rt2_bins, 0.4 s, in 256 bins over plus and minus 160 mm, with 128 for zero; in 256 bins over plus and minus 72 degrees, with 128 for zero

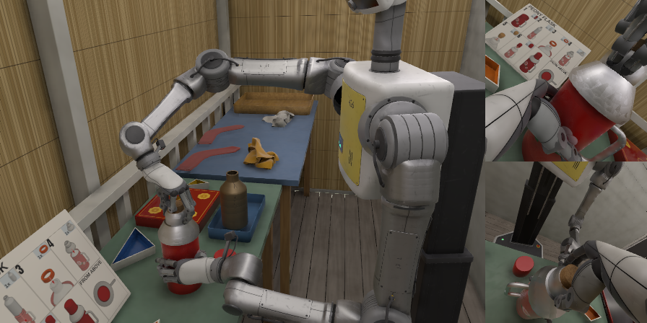R 576 7 231, 0 2 -100, -84 55 1, 54, tips 13 14 134, 27 84 135, 7 85 136, -11 47 60. L 581 9 91, 43 -85 -31, -89 -45 1, 102, tips 9 11 132, 25 -112 135, 7 -103 136, -11 -104 131. Base. Camera 366 926 773, 3 -92 -39, -100 -1 -4

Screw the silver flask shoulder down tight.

0 127 128 128 128 129 107 158 128 128 128 128 128 128 128 128 128 128 128 128 128 128 128 128 128 128 41 128 128 127 128 128 128 128 128 128 128 128 128 128 128 128
